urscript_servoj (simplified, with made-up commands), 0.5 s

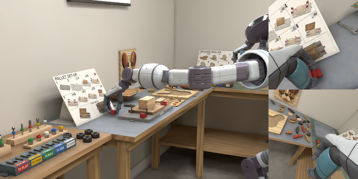R joints -27 98 89 135 81 -83 53, 569 -332 224, -1 0 -100, 100 -1 -1, 14, tips 22 34 153, 23 82 155, 8 55 93. L joints 116 94 -84 86 72 -54 33, 636 843 31, 0 1 -100, -82 -57 0, 21, tips 21 -36 153, 34 -77 155, 9 -78 154. Torso joints 287. Base. Camera -1091 2110 555, 76 -63 -18, -64 -77 -1
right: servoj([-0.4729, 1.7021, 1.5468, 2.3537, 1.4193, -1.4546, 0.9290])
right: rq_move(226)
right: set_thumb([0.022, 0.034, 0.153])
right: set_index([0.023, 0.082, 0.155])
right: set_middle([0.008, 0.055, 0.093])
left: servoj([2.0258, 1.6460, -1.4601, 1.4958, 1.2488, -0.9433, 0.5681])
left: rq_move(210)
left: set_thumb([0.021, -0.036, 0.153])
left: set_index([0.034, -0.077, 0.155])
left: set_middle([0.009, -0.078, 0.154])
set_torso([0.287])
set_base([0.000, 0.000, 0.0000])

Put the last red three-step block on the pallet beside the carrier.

right: servoj([-0.4776, 1.7019, 1.5431, 2.3547, 1.4146, -1.4507, 0.9302])
right: rq_move(225)
right: set_index([0.023, 0.082, 0.154])
right: set_middle([0.008, 0.055, 0.092])
left: servoj([2.1047, 1.8216, -1.4684, 1.6413, 1.3738, -0.9650, 0.3530])
left: rq_move(241)
left: set_thumb([0.022, -0.050, 0.150])
left: set_index([0.033, -0.069, 0.153])
left: set_middle([0.009, -0.071, 0.152])
set_torso([0.290])
set_base([0.000, 0.000, 0.0002])
